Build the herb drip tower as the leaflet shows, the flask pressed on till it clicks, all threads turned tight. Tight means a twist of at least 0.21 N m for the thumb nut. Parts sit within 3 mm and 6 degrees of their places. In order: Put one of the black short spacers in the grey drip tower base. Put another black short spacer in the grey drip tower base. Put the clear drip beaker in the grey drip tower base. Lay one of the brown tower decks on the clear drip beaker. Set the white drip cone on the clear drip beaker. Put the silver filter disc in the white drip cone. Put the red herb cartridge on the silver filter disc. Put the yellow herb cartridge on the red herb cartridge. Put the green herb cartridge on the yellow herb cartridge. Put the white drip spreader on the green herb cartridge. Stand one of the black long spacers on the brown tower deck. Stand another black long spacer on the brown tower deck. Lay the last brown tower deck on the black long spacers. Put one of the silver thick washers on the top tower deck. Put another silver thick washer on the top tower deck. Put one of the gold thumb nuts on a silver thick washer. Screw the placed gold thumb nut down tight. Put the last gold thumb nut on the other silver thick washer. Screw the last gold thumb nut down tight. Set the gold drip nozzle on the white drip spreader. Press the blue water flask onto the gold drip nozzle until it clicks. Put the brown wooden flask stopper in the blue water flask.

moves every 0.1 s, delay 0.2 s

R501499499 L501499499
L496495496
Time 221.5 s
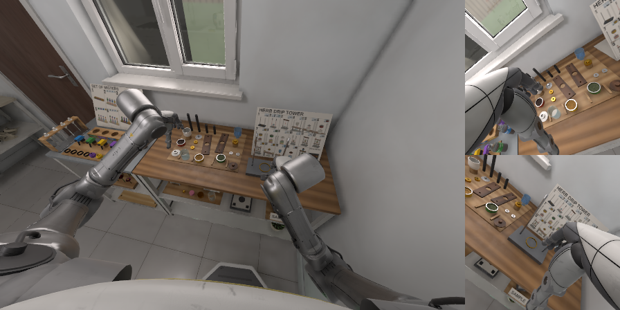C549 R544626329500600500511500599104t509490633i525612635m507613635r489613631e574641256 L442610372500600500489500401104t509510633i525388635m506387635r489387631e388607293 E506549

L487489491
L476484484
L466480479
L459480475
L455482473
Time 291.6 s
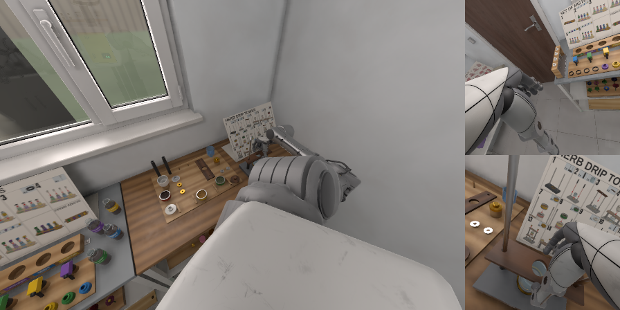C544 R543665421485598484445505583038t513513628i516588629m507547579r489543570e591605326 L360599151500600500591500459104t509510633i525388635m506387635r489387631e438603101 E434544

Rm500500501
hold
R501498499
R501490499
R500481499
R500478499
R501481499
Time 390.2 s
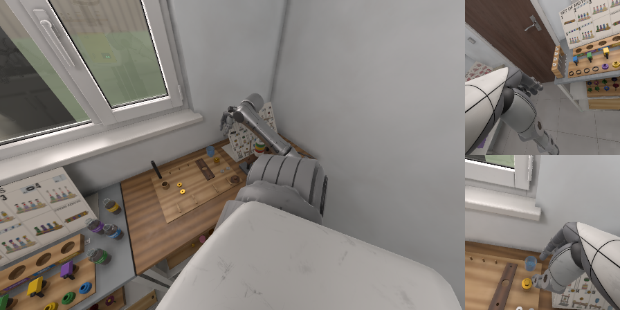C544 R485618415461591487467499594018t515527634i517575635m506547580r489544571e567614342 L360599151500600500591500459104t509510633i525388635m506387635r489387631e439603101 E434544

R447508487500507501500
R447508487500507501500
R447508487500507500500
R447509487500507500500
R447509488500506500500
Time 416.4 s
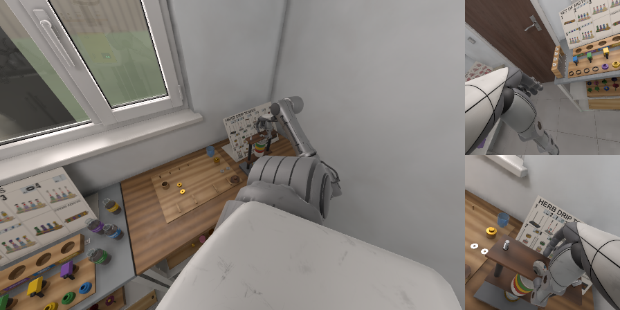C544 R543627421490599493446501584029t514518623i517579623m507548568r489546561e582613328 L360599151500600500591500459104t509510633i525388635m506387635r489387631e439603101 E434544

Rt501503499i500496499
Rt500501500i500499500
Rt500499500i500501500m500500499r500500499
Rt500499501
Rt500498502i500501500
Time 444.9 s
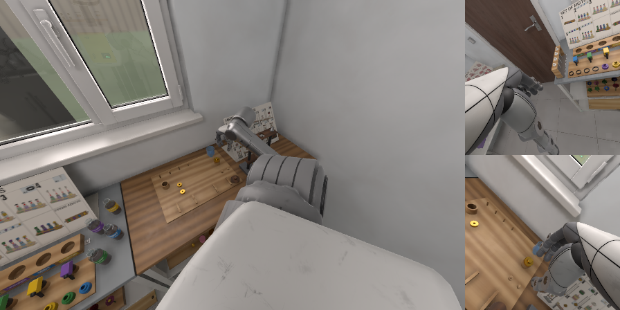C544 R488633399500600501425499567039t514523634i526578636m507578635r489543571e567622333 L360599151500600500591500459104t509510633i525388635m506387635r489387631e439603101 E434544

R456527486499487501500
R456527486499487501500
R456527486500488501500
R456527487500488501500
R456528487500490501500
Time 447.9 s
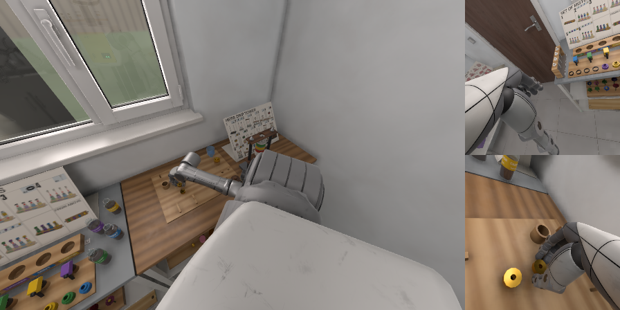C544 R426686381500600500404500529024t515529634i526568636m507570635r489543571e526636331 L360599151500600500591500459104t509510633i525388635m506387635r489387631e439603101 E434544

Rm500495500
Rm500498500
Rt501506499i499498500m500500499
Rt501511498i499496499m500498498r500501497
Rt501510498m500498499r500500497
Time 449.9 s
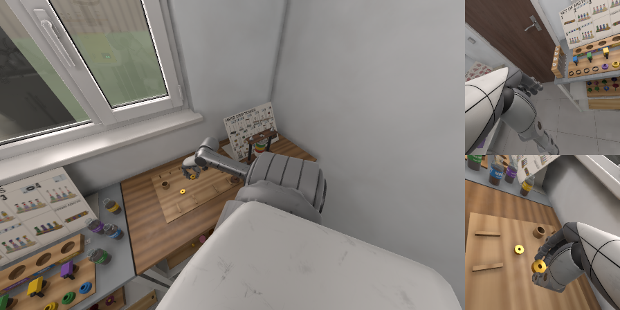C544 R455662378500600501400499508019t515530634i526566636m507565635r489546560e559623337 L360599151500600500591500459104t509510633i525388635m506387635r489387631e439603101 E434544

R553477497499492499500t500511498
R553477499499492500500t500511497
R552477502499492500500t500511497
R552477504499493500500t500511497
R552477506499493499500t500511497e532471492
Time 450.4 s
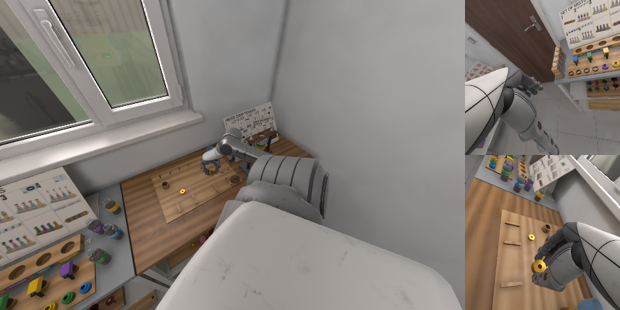C544 R481650376500600501400500494019t515530634i526566636m507565635r489546560e582609334 L360599151500600500591500459104t509510633i525388635m506387635r489387631e439603101 E434544

R552476508499492499500t500511497e529473491
R552476510499492499500t500511497
R552477512499493500500t500511497
R551477514499493500500t500511497
R551477517499493499500t500511497
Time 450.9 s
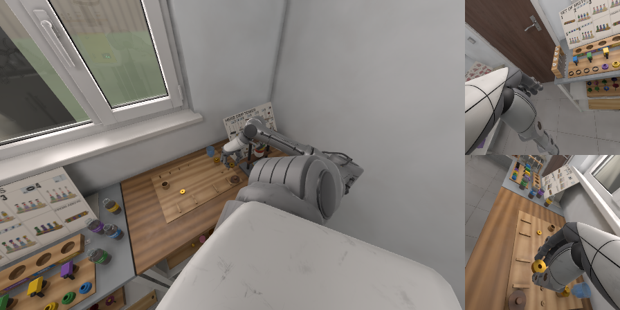C544 R510638381500600500402500480019t515530634i526566636m507565635r489546560e596596329 L360599151500600500591500459104t509510633i525388635m506387635r489387631e439603101 E434544

R550477519500493499500t500511497
R549477520500493499500t500511497
R548477522499493499500t500511497
R547477524499494499500t500511498m500497499
R546478526499494500500t500511498
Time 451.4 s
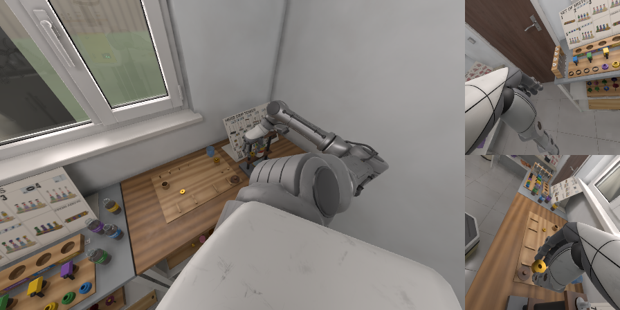C544 R532627389500600501405500469019t515530634i526566636m507565635r489546560e602585329 L360599151500600500591500459104t509510633i525388635m506387635r489387631e438603101 E434544

R545478529500493500500t500511497
R542478532500493499500t500511497
R539479536500493499500t500511497
R532481542500494499500t500510498
R524484546500494499500t500510498e474463542
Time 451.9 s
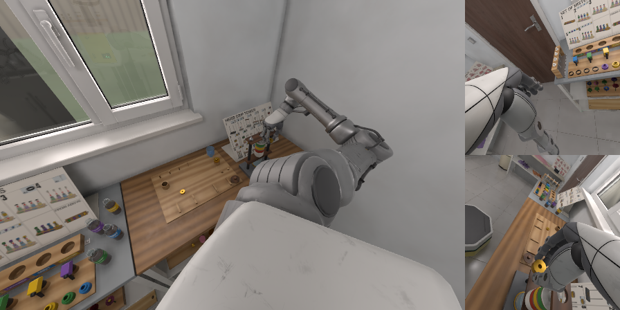C544 R556616405499600500410499457019t515530634i526566636m507566635r489546560e600575338 L360599151500600500591500459104t509510633i525388635m506387635r489387631e438603101 E434544

R510488548500494499500t500511498e466454546
R500492546501495498500t500511497e458461545
R493495536t500511497e460477537
R491497524t500511497
R495498512t500511497
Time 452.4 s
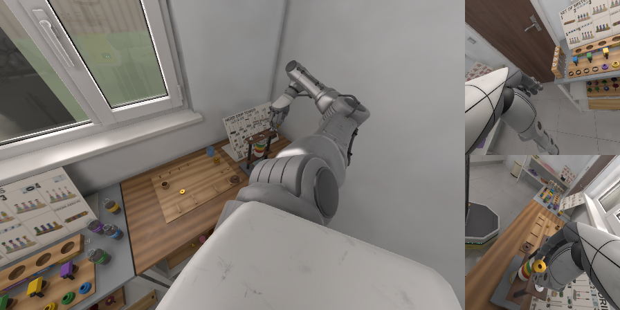C544 R560611427500600498414499449019t515530634i526566636m507566635r489546560e582558359 L360598151500600500591500459104t509510633i525388635m506387635r489387631e438603101 E434544

R499498504t500511497
Rt500510497
Rt500510498
Rt500511498
Rt500511498
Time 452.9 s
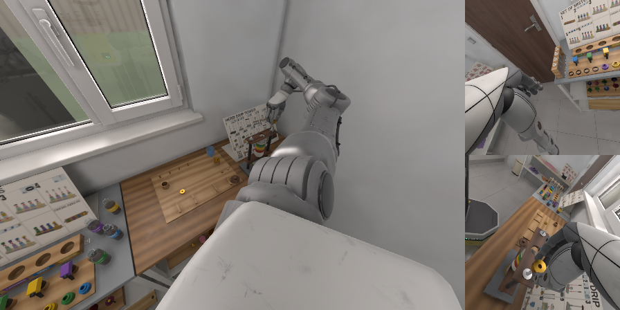C544 R559611431501600499414500449019t515530634i526566636m507566635r489546560e577557362 L360598151500600500591500459104t509510633i525388635m506387635r489387631e438603101 E434544

R500498498t500511497
R500498498t500511497
Rt500511497
Rt500511497
Rt500510497
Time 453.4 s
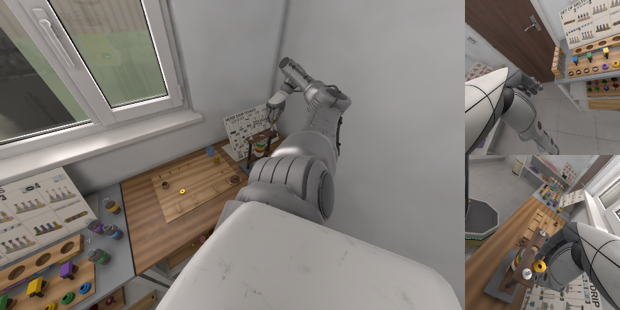C544 R559611431501600500414500449019t515530634i526566636m507566635r489546560e578557362 L360598151500600500591500459104t509510633i525388635m506387635r489387631e438603101 E434544

Rt500510497
Rt500511497
Rt500511497e499511499
Rt500510497e498516499
Rt500510497
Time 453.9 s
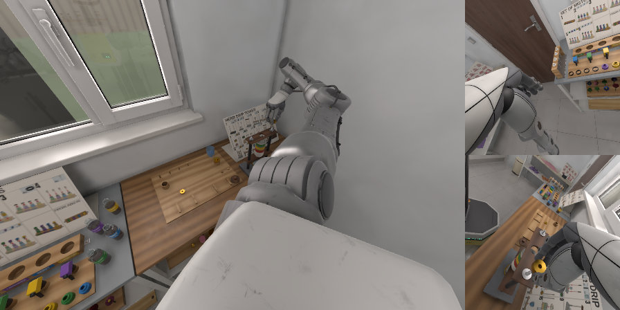C544 R559611431500600500414500449019t515530634i526566636m507566635r489546560e578559362 L360599151500600500591500459104t509510633i525388635m506387635r489387631e438603101 E434544

Rt500510498
Rt500510498
Rt500511498
Rt500511497
Rt500511497
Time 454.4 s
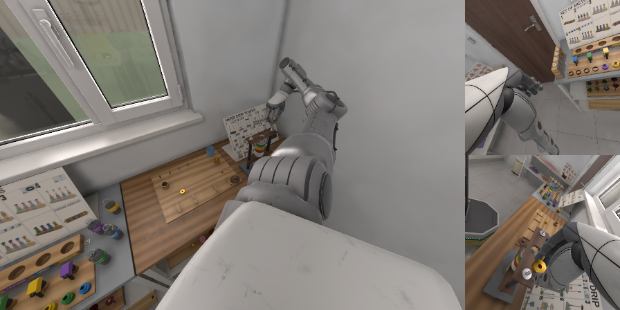C544 R559611431501600500414500449019t515530634i526566636m507566635r489546560e577562362 L360599151500600500591500459104t509510633i525388635m506387635r489387631e438603101 E434544

R500504498t500510497
R499513498499499500500t500510497e496502503
R500517499t500510497e494501505
R500514499499500500500t500510498e496498503
R500510499t500510498e498498501
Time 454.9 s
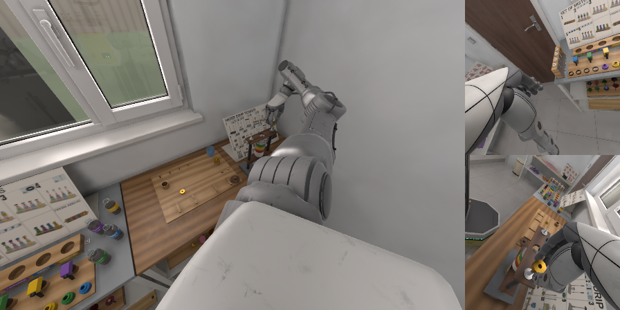C544 R558615431501600498414500448019t515530634i526566636m507566635r489546560e576562363 L360599151500600500591500459104t509510633i525388635m506387635r489387631e438603101 E434544

R501507498t500510498e499498502
R501504498t500510497e500498501
Rt500511497
Rt500510497m499497499
Rt500510498
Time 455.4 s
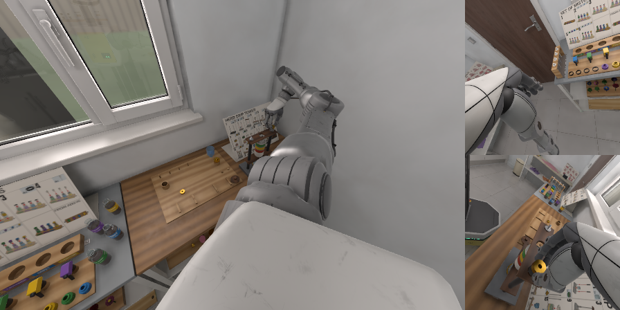C544 R558619431501600498414499449019t515530634i526566636m507565635r489546560e575561363 L360599151500600500591500459104t509510633i525388635m506387635r489387631e438603101 E434544

Rt500510498
Rt500510498
Rt500510497m500498499
R501498498t499510497
Rt499510497
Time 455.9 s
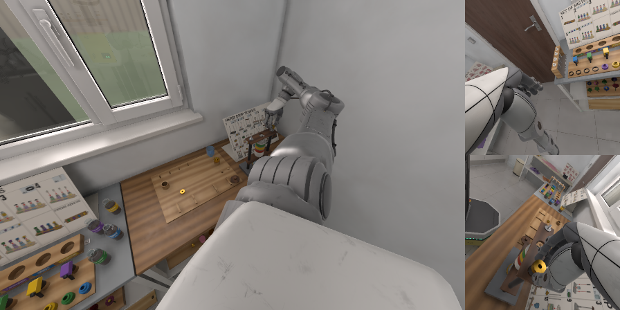C544 R558619431501600498414500449019t515530634i526566636m506565635r489546560e575561363 L360599151500600500591500459104t509510633i525388635m506387635r489387631e438603101 E434544

Rt499510498
Rt499510498
Rt499510498
R501500498t499510498
R502503498501500501500t499510498
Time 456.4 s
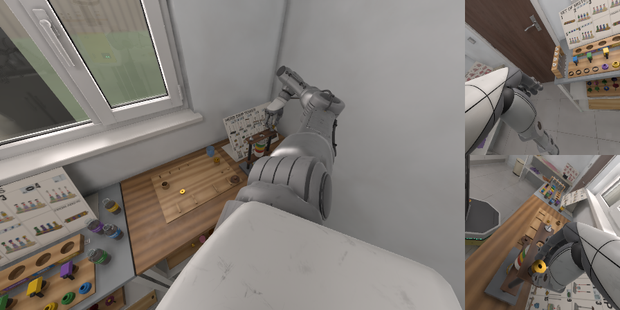C544 R558619431501600498414500449019t515530634i526566636m506566635r489546560e576561363 L360599151500600500591500459104t509510633i525388635m506387635r489387631e438603101 E434544

R502506497502501501500t499510498
R502505498502504500500t499510497
R501502498501510500500t499510497
R501500498500527500500t499511497
R501500498500543500500t499511498
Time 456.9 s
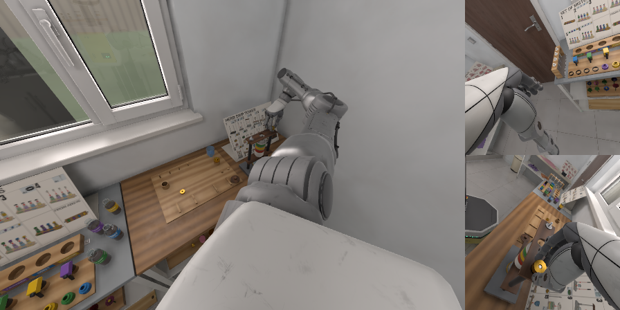C544 R559621431500600500409500458020t515530634i526566635m506565635r489546560e579563360 L360599151500600500591500459104t509510633i525388635m506387635r489387631e439603101 E434544

R502499497501552500500t499511498m500498500
R502500497501554501500t499511498e546516450
R502500497501554501500t499511498e535531452
R501500497501554501500t499510497e526535455
R501500497501554501500t499510497i499492497e523516462
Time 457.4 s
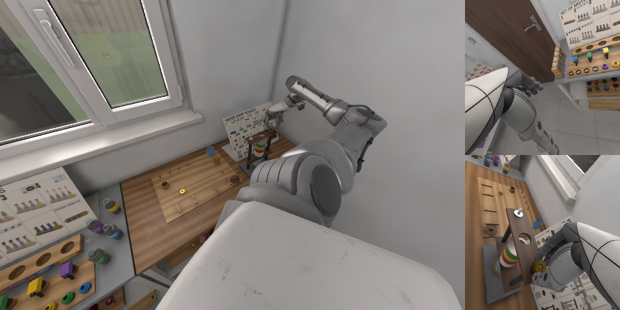C544 R559622431501600499407502537020t515530634i526566636m506566636r489546560e599569340 L360599151500600500591500459104t509510633i525388635m506387635r489387631e438603101 E434544

R501500497502554501500t498509497
R500500497502554500500t498509498
R499500497501554500500t498508498m500496498e498524490
R499500498501554500500t498508498
R499500498501554500500t498508498m500495498
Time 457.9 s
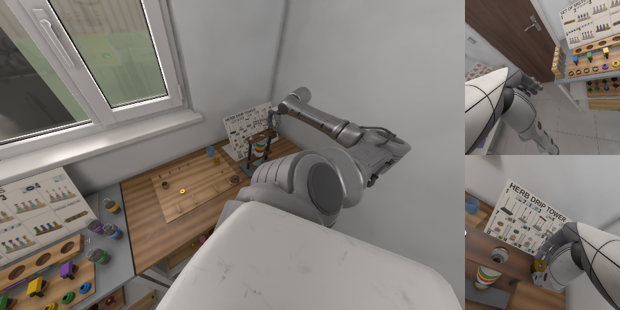C544 R559621431500600499485501599019t515531634i527567635m506567636r489546560e605576328 L359598151500600500591500459104t509510633i525388635m506387635r489387631e438603101 E434544

R499499498501554500500t498508498
R499499498500554500500t498508498
R499499499500554499500t498508498e466514534
R499499499499550499500t499506498i498494498m500497499
R499499499499533498500t500502500i500498500m500499500
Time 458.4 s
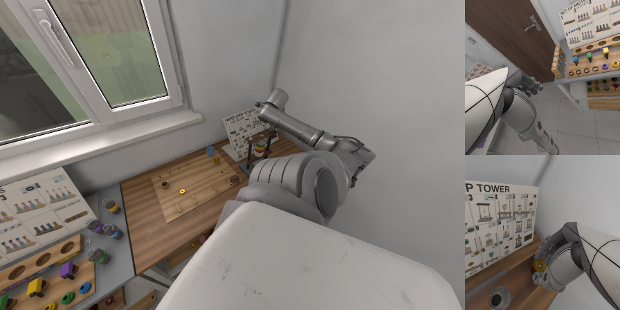C544 R559622431499600501571500570019t515531634i527567635m506566635r489546560e593588339 L360599151500600500591500459104t509510633i525388635m506387635r489387631e438603101 E434544

R499499499499515499500t500501500i500501500m500501500
R500499498500501499500t500499500m500501500
R500499498500490500500i500501500m500501500
R500500499500472500500t500499500i500501500m500501500e523489482
R500500499500456500500t500497500i500503500m500503500
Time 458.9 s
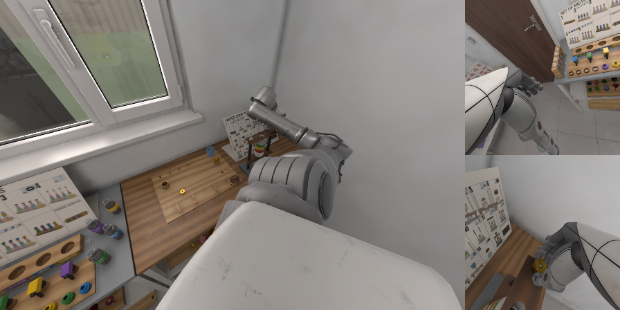C544 R559622431500600500581500558023t515530634i527569636m507568636r489546560e588590343 L360599151500600500591500459104t509510633i525388635m506387635r489387631e439603101 E434544

R501499498500448500500i500503500m500504500
R501498498500446501500t500499500m500503499
R501498499501446501500
R501499500501447501500i499501500m500502500r500498505e517489481
R501499500501447501500m500501500r500497507e507499490
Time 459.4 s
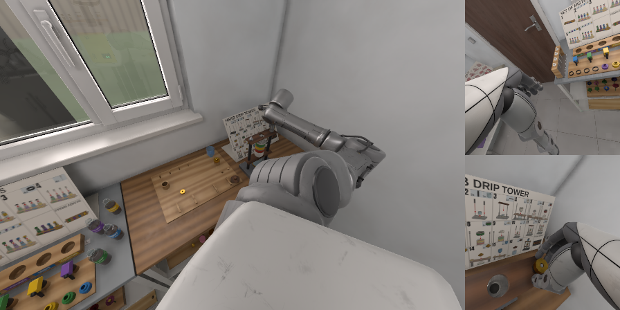C544 R559622431501600499509501600029t515527634i527573636m506573635r489546560e602582330 L360599151500600500591500459104t509510633i525388635m506387635r489387631e438603101 E434544

R501499500500447502500r500498507e500499501
R501499500500446502500r500500505
R500498500500446502500r500500504e490486523
R500497500500447501500
R499498500500446501500
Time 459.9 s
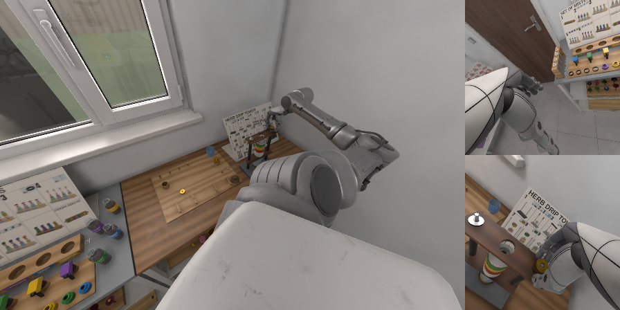C544 R559622430501600500424501566030t515528634i526573636m506574635r489544570e602577333 L359599151500600500591500459104t509510633i525388635m506387635r489387631e438603101 E434544

R499498500499446501500
R499498500499446501500t500502500i500497500m500498500e460480549
R499498499499447500500t501504500i500494500m500495500
R500497499499450500500t501504500i500494500
R500496499499465500500t501504500i500493499m500495500e463483530
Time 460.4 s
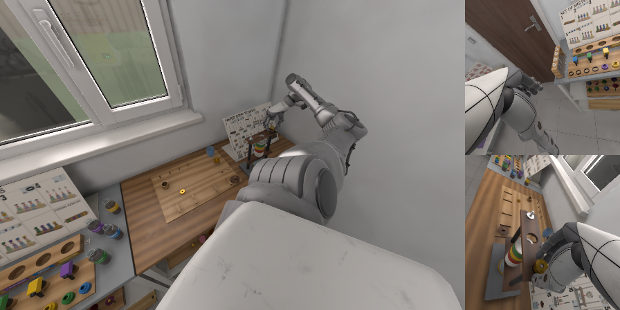C544 R559622430500600501405500469024t515530634i526569636m506570635r489543571e586570354 L360599151500600500591500459104t509510633i525388635m506387635r489387631e438603101 E434544

R500496499499482499500t500499500i500494500m500495500e479486518
R500497498499495499500i499499500m500495500e493490506
R501497498500506499500t501505499i499497499m500499499
R501499498500525500500t501511498i499496498m500499498r500500498
R501499498500543500500t502515497i499494498m500497498r500500497
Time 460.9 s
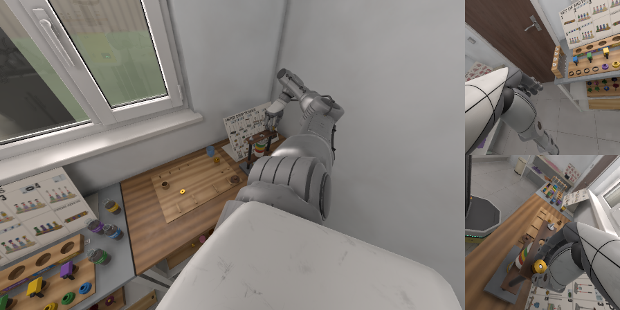C544 R559622431500600500413500450022t515528634i526566636m506567636r489543571e578565361 L360599151500600500591500459104t509510633i525388635m506387635r489387631e439603101 E434544

R502498498500553501500t501514496r500500497
R501498498501556501500t501513497r500500497
R501498497501555501500t501512497i499493498m500495498r500500497e540516451
R500498498501555501500t501511497r500500497e532517453
R501499498501555501500t501511497r500501497
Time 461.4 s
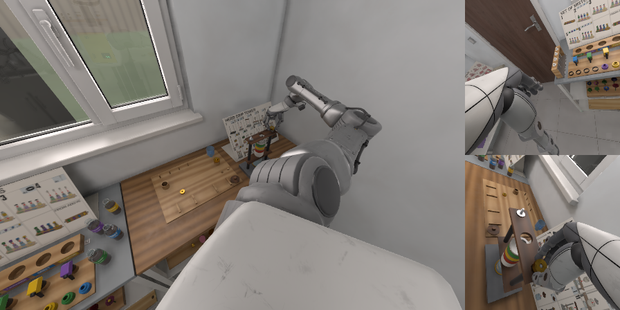C544 R559622431501600499406502534020t515531634i526567636m507568635r489543566e599569341 L359599151500600500591500459104t509510633i525388635m506387635r489387631e438603101 E434544

R500499498502555500500t501511497r500501497
R500499498502554500500t501511498r500501497e510512479
R500499498502554501500t501510498
R500499498501555501500t500510497m500493497r500501498
R500499499501556500500t500510497
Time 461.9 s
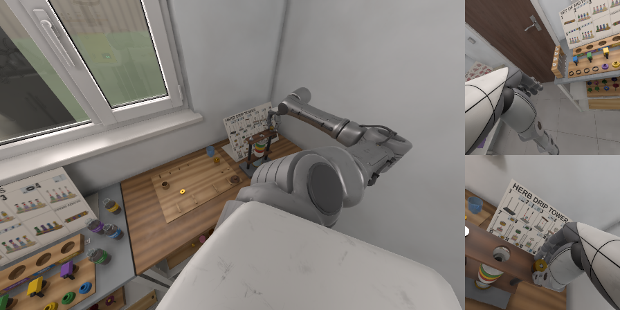C544 R559622431500600499473501596019t516532634i527567636m507569635r489545562e606575328 L360598151500600500591500459104t509510633i525388635m506387635r489387631e438603101 E434544

R500499499501556499500t500509497r500502499
R500498499500555499500t500510498
R500498499500555499500t501510498
R501498498500550499500t501510498
R500498498500532498500t501510497e477505522
